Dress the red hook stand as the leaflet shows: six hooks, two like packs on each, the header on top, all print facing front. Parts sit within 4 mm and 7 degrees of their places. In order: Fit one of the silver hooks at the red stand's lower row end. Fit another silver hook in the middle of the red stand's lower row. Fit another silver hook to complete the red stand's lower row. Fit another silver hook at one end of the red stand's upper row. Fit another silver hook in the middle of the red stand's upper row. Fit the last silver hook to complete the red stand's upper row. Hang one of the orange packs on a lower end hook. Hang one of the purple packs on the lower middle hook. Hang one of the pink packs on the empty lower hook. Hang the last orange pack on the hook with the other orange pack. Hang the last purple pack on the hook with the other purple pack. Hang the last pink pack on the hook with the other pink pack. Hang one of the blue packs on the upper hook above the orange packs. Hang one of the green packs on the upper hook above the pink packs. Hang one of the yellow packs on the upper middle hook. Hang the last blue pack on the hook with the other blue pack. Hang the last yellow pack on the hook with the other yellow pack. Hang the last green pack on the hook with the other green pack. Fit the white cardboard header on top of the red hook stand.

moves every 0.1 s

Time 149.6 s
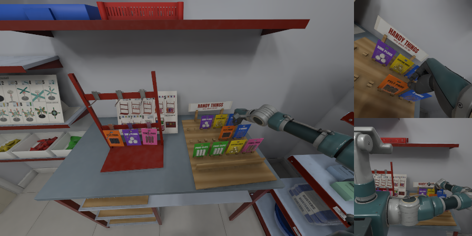C539 R588618386499597523497477597000t515537625i516554626m506543574r490540566l479539559e619562274

Ri499505500
Ri500505500
Ri500504500
Ri500504500
Ri499504500
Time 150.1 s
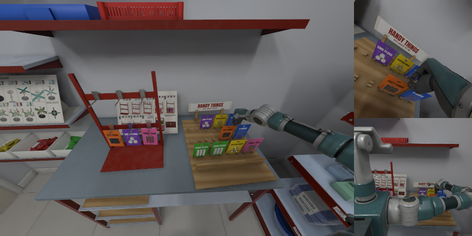C539 R588618386499597522497477597000t515537625i517554626m506543574r490540566l479539559e619562274

Ri499505500
Ri499505500
Ri499505500
Ri499505500
Ri500505500
Ri500505500
Ri500504500
Ri499504500
Ri499504500
Rt500502500i500501500
R493497497t500500499i500504500
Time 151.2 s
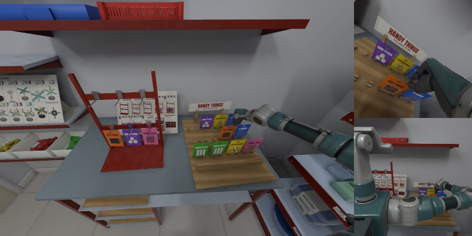C539 R588618385499597522497478597000t515537625i517552626m506543574r490540566l479539559e619562274

R485495495t500499500i500504500
R471492491i499505500
R458490487i499505500
R450490485i499505500
R448490485500501500500i499505500
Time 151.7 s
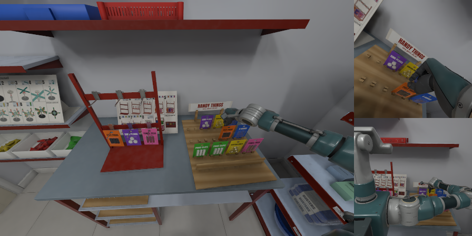C539 R570614380499597523498477597000t515536625i516553626m506544574r490540566l479539559e619562276

R447492485i499505500e492498516
R446492485499501501500i499505500
R446492484499501501500i499505500
R447493484499502501500i499505500
R447494484499502501500i499505500
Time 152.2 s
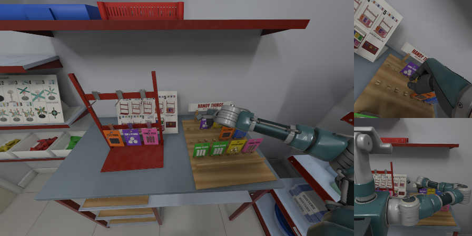C539 R543611373498598522501478598000t515536625i516553626m506544574r490540566l479539559e612563286

R447494484499502501500i499505500e477499529
R447494484499501501500i499504500e475499529
R447494484499501502500i500504500e470500530
R447494484499502502500i500504500e468499530
R447493485500502501500i499505500
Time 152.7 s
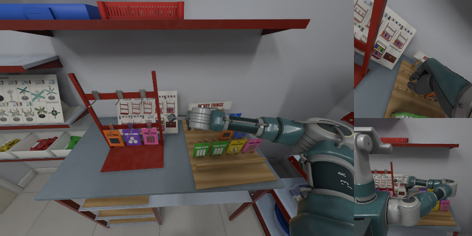C539 R515607365496598521505479598000t515536625i517552626m506544574r490540566l479539559e598562302

R446494485500502501500i499505500
R446494485i499505500
R447494485499501501500i499505500e454497525
R447494486i499505500e453497522
R446495490500501500500i499505500e449497520
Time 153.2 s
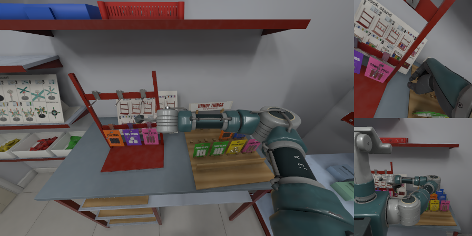C539 R488605358495598520507480598000t515536625i516553626m506544574r490540566l479539559e575562316

R446498493i499504500
R456501504i500504500
R470505515i500504500
R485507519i499505500
R494507516i499505500
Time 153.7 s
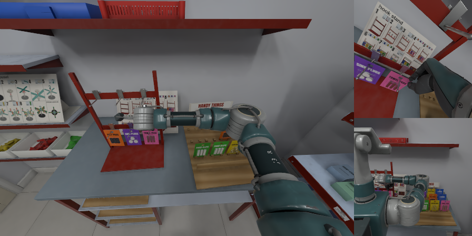C539 R472606363496598520508480598000t515536625i516553626m506544574r490540566l479539559e557563322

R498504509i499505500
Ri499505500
R499499499i499505500
Ri499505500
Ri500505500
Ri500504500
Ri499504500
Ri499504500
Ri499505500
Ri499505500
Ri499505500
Ri499505500
Ri499505500
Ri500504500
Ri500504500
Ri500504500
Ri499505500
Ri499505500
Ri499505500
Ri499505500
Ri499505500
Ri499505500
Ri500504500
Ri500504500
Ri499504500
R499501499i499505500
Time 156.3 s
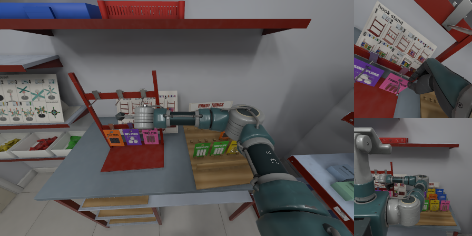C539 R471607365495598520508480598000t515536625i517553626m506544574r490540566l479539559e556563322

R499504501500499498500i499505500
R500506503501498497500i499505500
R499508502i499505500e499501500
R499508500i499505500e499501500
R499508498i499505500
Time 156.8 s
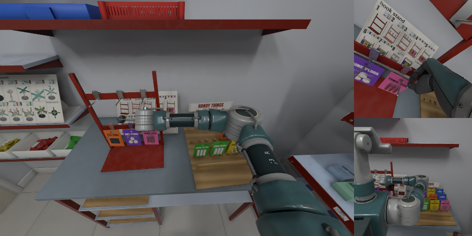C539 R472610366497598521505479598000t515536625i516553626m506544574r490540566l479539559e555564322

R499507498i500504500
Ri500504500
Ri500504500
Ri499505500
Ri499505500
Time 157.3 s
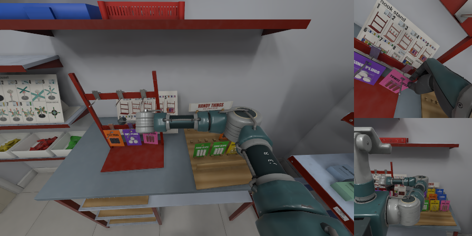C539 R471612366497598521505479598000t515536625i517553626m506544574r490540566l479539559e555565322

Ri499505500
Rt500504500i500499500
Rt500507500i500498500
hold
Rt500504498i501494498
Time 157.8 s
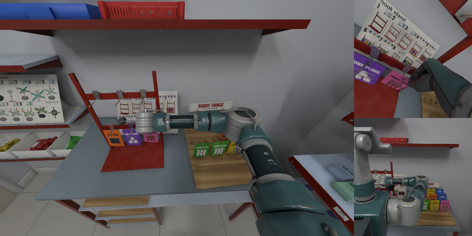C539 R471612366497598521505479598000t515539625i516553626m506544574r490540566l479539559e555565322

Rt501506497i502488496m500500497r500500497l500500498
hold
Rt501508498m500500497r500500497l501500497
Rt501509497i501492497m500500497r500500497
Rm500500497r500500497l501501498
